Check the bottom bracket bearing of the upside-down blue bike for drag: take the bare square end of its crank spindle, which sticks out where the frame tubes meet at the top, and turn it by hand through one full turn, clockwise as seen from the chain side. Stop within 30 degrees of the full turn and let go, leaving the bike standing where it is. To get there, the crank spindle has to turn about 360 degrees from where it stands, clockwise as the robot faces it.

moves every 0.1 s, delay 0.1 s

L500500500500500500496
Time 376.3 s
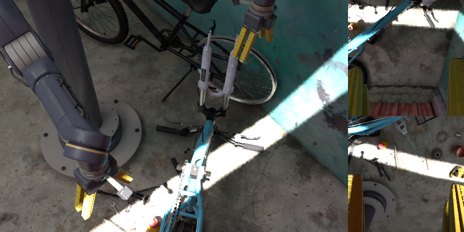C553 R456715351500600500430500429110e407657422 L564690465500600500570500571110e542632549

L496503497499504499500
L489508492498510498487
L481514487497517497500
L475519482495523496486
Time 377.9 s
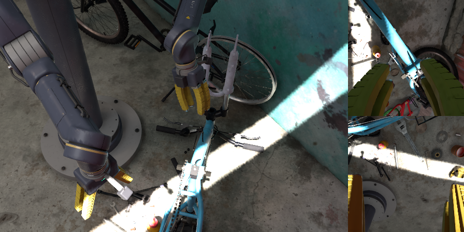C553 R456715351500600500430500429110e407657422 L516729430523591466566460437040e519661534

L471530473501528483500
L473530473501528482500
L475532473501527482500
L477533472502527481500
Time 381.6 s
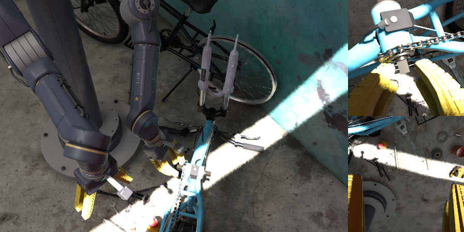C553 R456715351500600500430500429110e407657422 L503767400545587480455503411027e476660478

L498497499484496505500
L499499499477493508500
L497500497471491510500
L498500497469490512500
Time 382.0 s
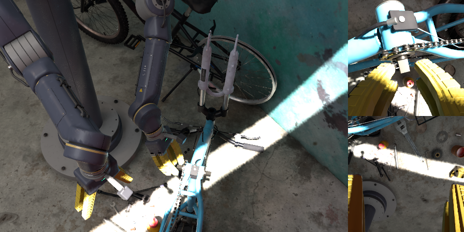C553 R456715351500600500430500429110e407657422 L502766399539581457466469411027e489664491

L499498497470491513500
L499498497474493512500e505513526
L499498498477494510500e501509518
L499498498479495510500e496510515
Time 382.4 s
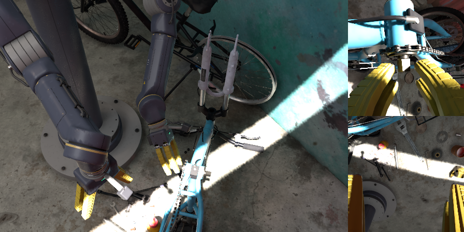C553 R456715351500600500430500429110e407657422 L502765398533566433485433427027e492669502

L499498499481496510500e493510512
L500499500483496509500e492508508
L500498499484497508500
L499498499484497508500
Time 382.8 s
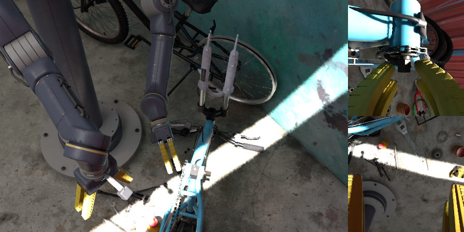C553 R456715351500600500430500429110e407657422 L502765397529553420498417444027e490672506

L500498500485497508500
L500498500485497508473
L500497499488498507500
hold
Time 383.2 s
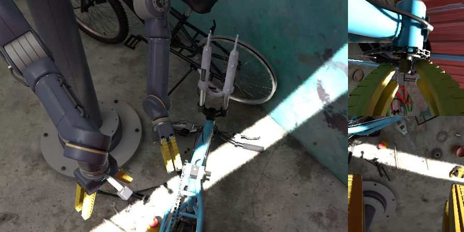C553 R456715351500600500430500429110e407657422 L502764397527537411512407465027e482675504

hold
hold
hold
hold
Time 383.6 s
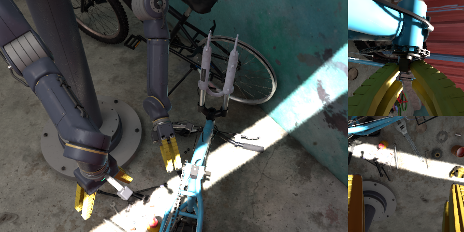C553 R456715351500600500430500429110e407657422 L502764397527536411513407466012e482675504

L500500499504501497500
L501501499510502494500e514497507
L501501500514502492500e518494505
L501501500516504491500e519492502
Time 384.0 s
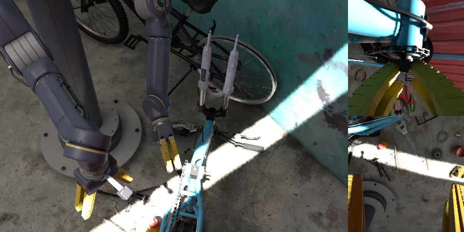C553 R456715351500600500430500429110e407657422 L502764397528543414507410457011e484674505

L500501500516505491500e516491498
L500501500516505491500
L501501501517505490500
L501501501519506490500e508489488
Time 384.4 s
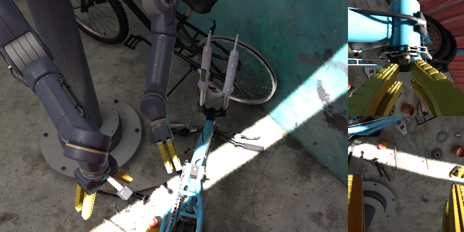C553 R456715351500600500430500429110e407657422 L502765398531559425492423436011e491671504

L501501501521506490500e503491487
L501501502523507489500e499491483
L501501502526509488500e495488476
L501501503529511488500
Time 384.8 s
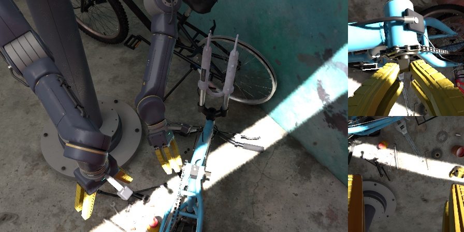C553 R456715351500600500430500429110e407657422 L503766399536575445475450417010e492667498

L501501503530511488500
L501500503528510489500
L501500502523509492514
L501500501515506495500
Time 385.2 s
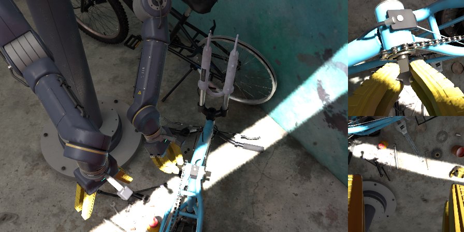C553 R456715351500600500430500429110e407657422 L503766401544587476456497410011e481660481

hold
L500499500502501499500
hold
L500500500500501500500
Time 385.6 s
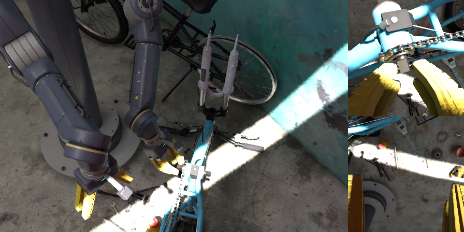C553 R456715351500600500430500429110e407657422 L503766400545587480454503411027e478659478

hold
hold
L499501500
hold
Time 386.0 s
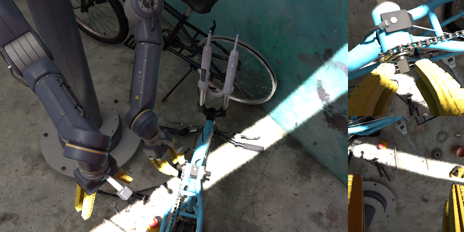C553 R456715351500600500430500429110e407657422 L503766401545587479454503411027e478659479

hold
L500500500499499500500
L499500500492497502500
L498501499484494505500
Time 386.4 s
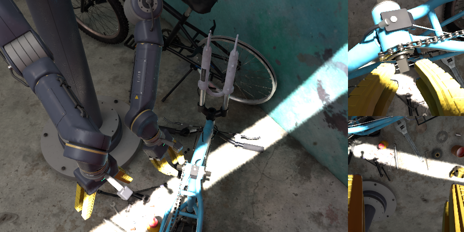C553 R456715351500600500430500429110e407657422 L503766400544586476456498410027e481660481

L498501499477492508500
L497500497472491511500
L498500497470491512500
L499499496471491512500
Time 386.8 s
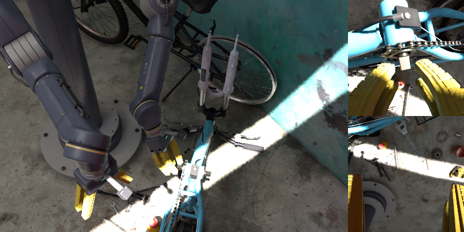C553 R456715351500600500430500429110e407657422 L502766399537578450471458414027e491665494

L499498497474492511500e503515527
L500498498476494510500e501511520
L500498498478495510500e497510516
L499498499480496510500e494510513
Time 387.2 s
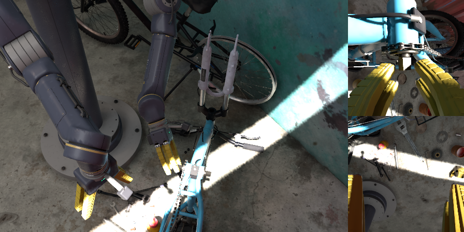C553 R456715351500600500430500429110e407657422 L502766398532564431488430430027e492669502

L499498499482496509500e492509509
L500498499483497509500
L500497499484497509500
L500498500484497508500
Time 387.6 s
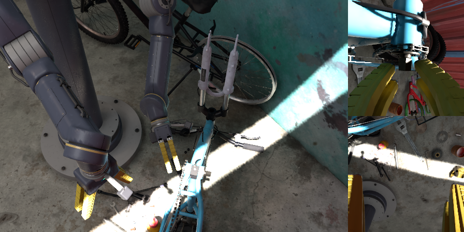C553 R456715351500600500430500429110e407657422 L502765398528547416505412452027e487673506

L500498499485497508473e480506495
L498499500490499506500e485505496
hold
L500499499
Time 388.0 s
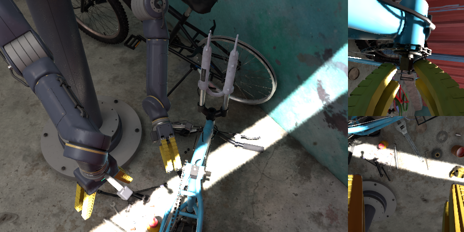C553 R456715351500600500430500429110e407657422 L502764398527537411513407465020e481675504

hold
hold
L500501500501500500500
L501501500506500497500
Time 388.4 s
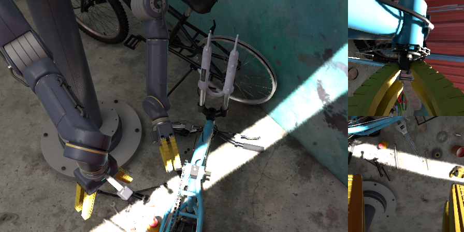C553 R456715351500600500430500429110e407657422 L502764397527537411512407465011e481675504

L501502501512501493500e515497507
L501502501515503492500e519493503
L501502501516504492500e518492501
L500502501516504492500e515492497
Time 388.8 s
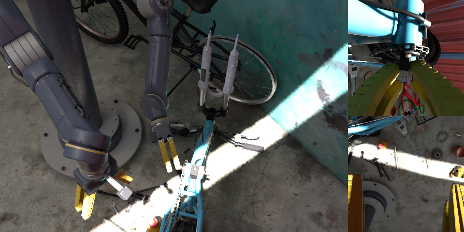C553 R456715351500600500430500429110e407657422 L502765398529549418503414449011e486674506

L500502501516505491500
L501502502517506490500e511490490
L501502502519506490500e507490488
L501502502521506490500e502491486
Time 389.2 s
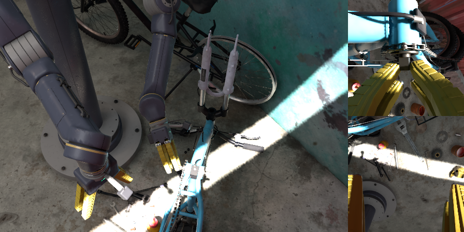C553 R456715351500600500430500429110e407657422 L502766398533566432485433427010e492669502

L501502503524507489500e497491482
L501502503527509488500e493488474
L501502504530510488500e487485466
L502502504530510488500
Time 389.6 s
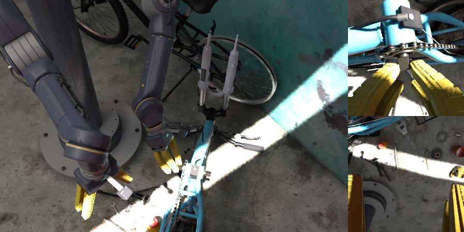C553 R456715351500600500430500429110e407657422 L502766400538580454468465412010e491665495

L502501503526509490500
L501500503521508493514
L501500502512505496500
hold
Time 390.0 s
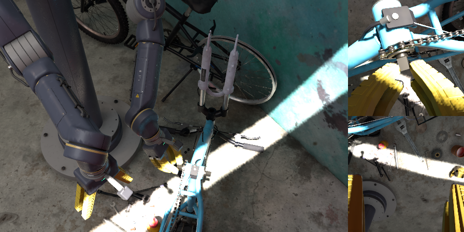C553 R456715351500600500430500429110e407657422 L502767401544587479455502411011e478660479

L501500500501500499500
hold
hold
hold
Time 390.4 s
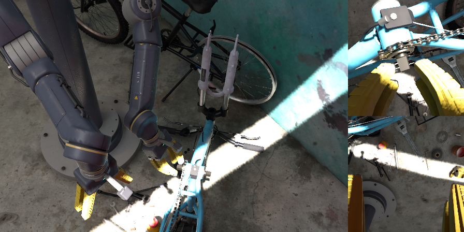C553 R456715351500600500430500429110e407657422 L503767401545587480455503411027e477660479

hold
hold
L500499498492498503500
L500499497483495506500
L501500498476492508500
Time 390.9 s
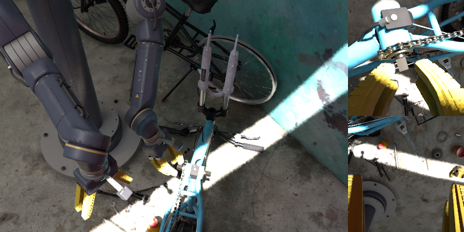C553 R456715351500600500430500429110e407657422 L503766400542586472458491410027e484661484

L498499497471490510500
L498499497470490512500
L498499497470491513500
L498498497473493512500e502515528
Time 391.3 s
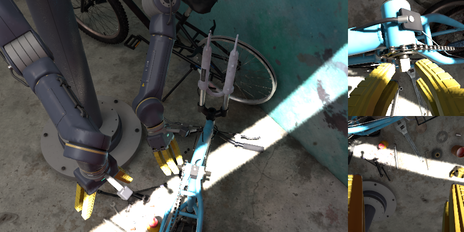C553 R456715351500600500430500429110e407657422 L502766399536576446475453416027e491665495

L499498498476494510500e499511520
L500498498479495510500e495510515
L499499499481496509500e492510512
L500499500483497508500e491509508
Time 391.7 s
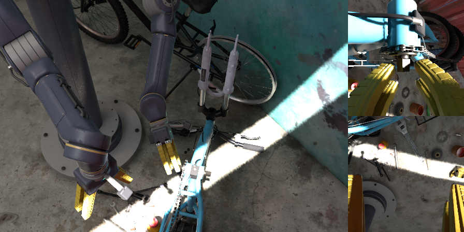C553 R456715351500600500430500429110e407657422 L502765398531558425493422437027e490672505

L499498499484497509500e489508506
L499498499484497509500e487507502
L499498500485497508500
L500498500485497508473
